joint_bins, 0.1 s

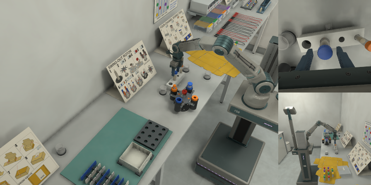R joints 61 46 -37 87 30 57 -12, 112 -573 920, -1 0 -100, -100 7 1, 55. Torso joints 512. Base. Camera 1440 39 2083, -59 -42 -69, -57 82 -1

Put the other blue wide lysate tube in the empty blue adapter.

128 128 128 128 128 128 128 128 128 128 128 128
